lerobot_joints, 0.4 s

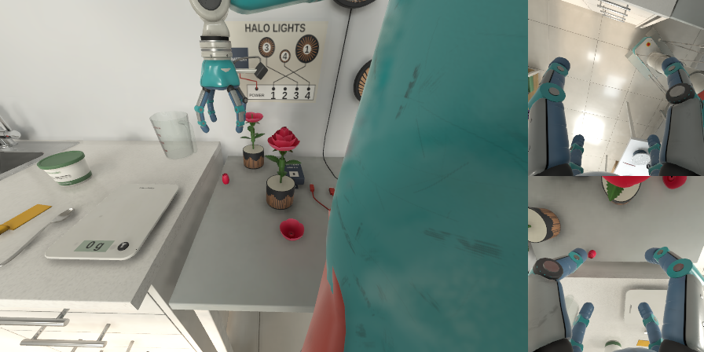R joints 62 82 -68 110 90 -79 -34, 416 -394 1094, 1 -1 -100, 26 97 -1, 90, tips 0 -52 123, 52 0 123, 0 52 124, -52 0 123. L joints 99 60 -57 98 -67 112 -24, 412 214 1366, 0 0 -100, 0 -100 0, 126, tips 0 73 123, 73 0 123, 0 -73 123, -73 0 123. Torso joints 614. Base. Head -59 34. Camera 121 -76 1226, 42 -71 -57, -86 -51 0
{"right_j1.pos": 62.1, "right_j2.pos": 82.0, "right_j3.pos": -67.6, "right_j4.pos": 109.6, "right_j5.pos": 90.3, "right_j6.pos": -79.3, "right_j7.pos": -33.9, "right_grip.pos": 71, "right_thumb_x.pos": 0.0, "right_thumb_y.pos": -51.8, "right_thumb_z.pos": 123.4, "right_index_x.pos": 51.8, "right_index_y.pos": 0.0, "right_index_z.pos": 123.5, "right_middle_x.pos": 0.0, "right_middle_y.pos": 51.6, "right_middle_z.pos": 123.6, "right_ring_x.pos": -51.6, "right_ring_y.pos": 0.0, "right_ring_z.pos": 123.4, "left_j1.pos": 98.8, "left_j2.pos": 59.6, "left_j3.pos": -56.6, "left_j4.pos": 97.7, "left_j5.pos": -67.1, "left_j6.pos": 112.1, "left_j7.pos": -23.6, "left_grip.pos": 100, "left_thumb_x.pos": 0.0, "left_thumb_y.pos": 72.7, "left_thumb_z.pos": 123.1, "left_index_x.pos": 72.8, "left_index_y.pos": 0.0, "left_index_z.pos": 123.1, "left_middle_x.pos": 0.0, "left_middle_y.pos": -72.8, "left_middle_z.pos": 123.1, "left_ring_x.pos": -72.8, "left_ring_y.pos": 0.0, "left_ring_z.pos": 123.1, "t1.pos": 613.8, "forward.pos": 0.0, "left.pos": 0.0, "turn_left.pos": 0.0, "pan.pos": -59.5, "tilt.pos": 34.4}

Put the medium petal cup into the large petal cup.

{"right_j1.pos": 59.1, "right_j2.pos": 81.2, "right_j3.pos": -73.7, "right_j4.pos": 125.8, "right_j5.pos": 81.1, "right_j6.pos": -73.3, "right_j7.pos": -16.2, "right_grip.pos": 72, "right_thumb_x.pos": 0.0, "right_thumb_y.pos": -51.5, "right_thumb_z.pos": 123.4, "right_index_x.pos": 51.6, "right_index_y.pos": 0.0, "right_index_z.pos": 123.4, "right_middle_x.pos": 0.0, "right_middle_y.pos": 51.5, "right_middle_z.pos": 123.5, "right_ring_x.pos": -51.4, "right_ring_y.pos": 0.0, "right_ring_z.pos": 123.4, "left_j1.pos": 99.4, "left_j2.pos": 59.5, "left_j3.pos": -56.5, "left_j4.pos": 97.0, "left_j5.pos": -66.8, "left_j6.pos": 112.6, "left_j7.pos": -23.7, "left_grip.pos": 100, "left_thumb_x.pos": 0.0, "left_thumb_y.pos": 72.7, "left_thumb_z.pos": 123.1, "left_index_x.pos": 72.8, "left_index_y.pos": 0.0, "left_index_z.pos": 123.1, "left_middle_x.pos": 0.0, "left_middle_y.pos": -72.8, "left_middle_z.pos": 123.1, "left_ring_x.pos": -72.8, "left_ring_y.pos": 0.0, "left_ring_z.pos": 123.1, "t1.pos": 608.5, "forward.pos": 0.0, "left.pos": 0.0, "turn_left.pos": 0.0, "pan.pos": -59.4, "tilt.pos": 34.4}
